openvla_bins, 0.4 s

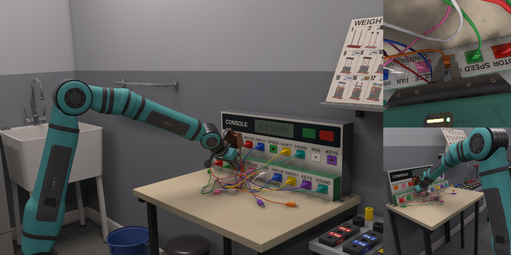R 194 169 1736, 56 61 56, -64 -11 76, 15. Camera 531, -4 -98 -18

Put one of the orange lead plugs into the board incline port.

125 128 126 127 127 131 0
